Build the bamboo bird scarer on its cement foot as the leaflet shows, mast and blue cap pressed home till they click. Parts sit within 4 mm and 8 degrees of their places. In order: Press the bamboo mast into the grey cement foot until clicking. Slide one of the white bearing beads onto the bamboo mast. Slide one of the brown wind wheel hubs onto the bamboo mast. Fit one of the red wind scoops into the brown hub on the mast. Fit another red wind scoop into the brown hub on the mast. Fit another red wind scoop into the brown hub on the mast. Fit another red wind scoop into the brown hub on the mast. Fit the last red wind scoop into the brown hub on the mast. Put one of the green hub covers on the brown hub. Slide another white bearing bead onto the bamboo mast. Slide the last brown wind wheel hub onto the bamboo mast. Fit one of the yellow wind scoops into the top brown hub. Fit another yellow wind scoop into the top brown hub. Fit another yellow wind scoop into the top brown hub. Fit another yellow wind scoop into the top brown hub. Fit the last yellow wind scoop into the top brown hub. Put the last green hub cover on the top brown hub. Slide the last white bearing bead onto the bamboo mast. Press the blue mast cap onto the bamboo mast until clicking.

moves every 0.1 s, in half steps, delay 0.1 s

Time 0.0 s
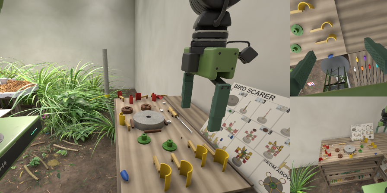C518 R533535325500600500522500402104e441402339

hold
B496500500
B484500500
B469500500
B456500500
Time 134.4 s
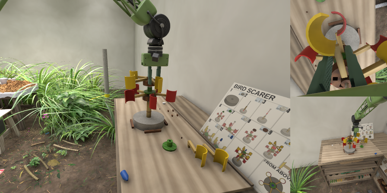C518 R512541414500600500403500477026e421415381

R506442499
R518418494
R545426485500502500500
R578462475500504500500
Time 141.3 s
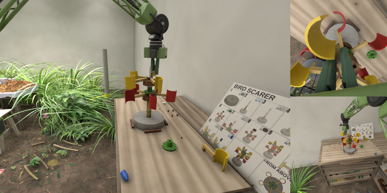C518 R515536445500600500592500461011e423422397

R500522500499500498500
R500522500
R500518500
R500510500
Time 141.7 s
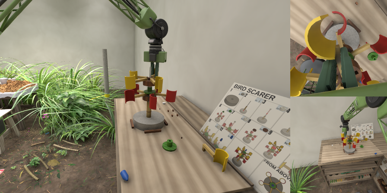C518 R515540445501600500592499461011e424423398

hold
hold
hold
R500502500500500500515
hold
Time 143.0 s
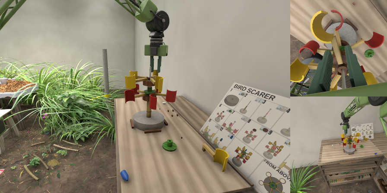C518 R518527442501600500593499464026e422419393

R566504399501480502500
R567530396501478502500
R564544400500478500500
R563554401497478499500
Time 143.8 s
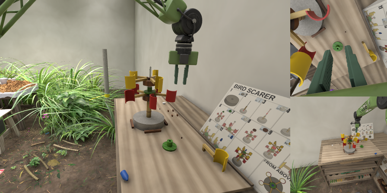C518 R542540403500600500600500493026e440430376

R552582419499482498500
R550586420499482498500
R550588422499484498500
R551590424500484500500
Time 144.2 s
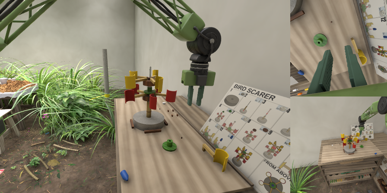C518 R555559383500600500600500508026e456444365

R548588428500484500500
R543588431500484500500
R535578445499488498500
R522560466499494498500
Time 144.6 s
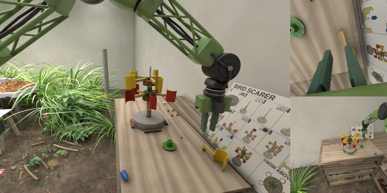C518 R565579367499600500598501520026e467458358

R510534485
R503514494500498500500
hold
hold
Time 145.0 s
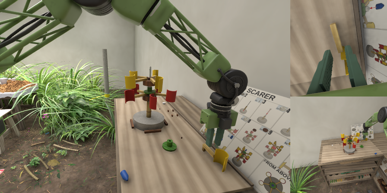C518 R567585364499600500598501522026e469461356

hold
hold
R500514500
R500530500
R500544500
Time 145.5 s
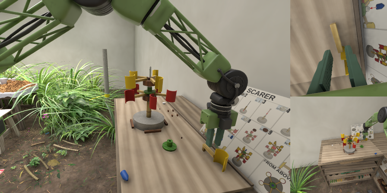C518 R567587364500600500598500522026e470463357

R500544500
R500540500
R500530500
R500516500
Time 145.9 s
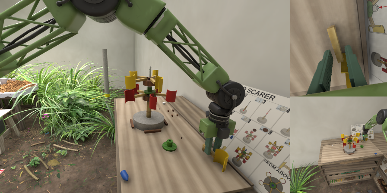C518 R567596364499600500598501522026e472467357

hold
hold
R500500500502500499474
R500500500
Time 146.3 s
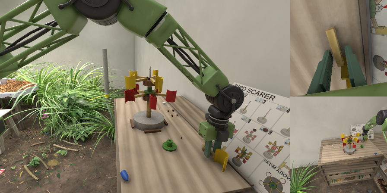C518 R567597364500600500598500522026e473467357

hold
hold
hold
hold
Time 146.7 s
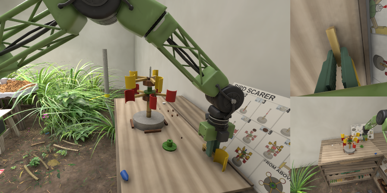C518 R567597364500600501598500522011e473467356

hold
hold
R500480500
R498456504500498500500
R488426516499490498500
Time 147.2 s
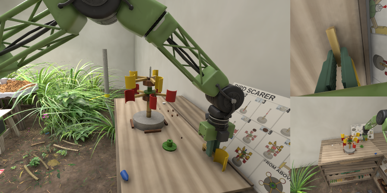C518 R567594364500600501598500522011e471465357

R479410531498482501500
R468402549498474501500
R464406558500468500500
R458406564500464500500
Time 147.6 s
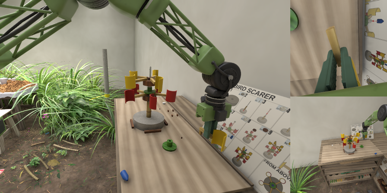C518 R562576372500600500593500537011e462451362

R457408565501462502500
R457412569501462502500
R455416570500460500500
R451422575500458500500
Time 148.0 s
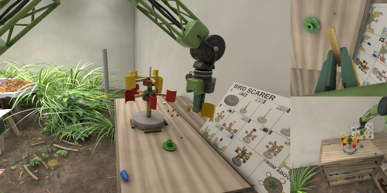C518 R553556386500600500579500561011e450438369

R449426579500456500500
R447434584501454502500
R444438586501452502500
R443450589498448501500
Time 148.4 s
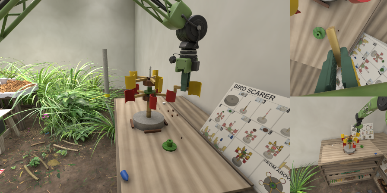C518 R541541404500600500554500584011e438428377

R441458593500448500500
R444468591501450502500
R449480579501456502500
R465500555500468500500
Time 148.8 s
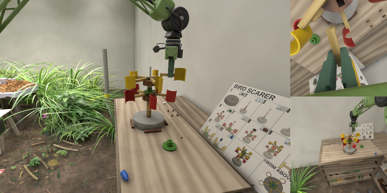C518 R529532423500600500519500598011e429423386

R480512530500482500500
R493512511
hold
hold
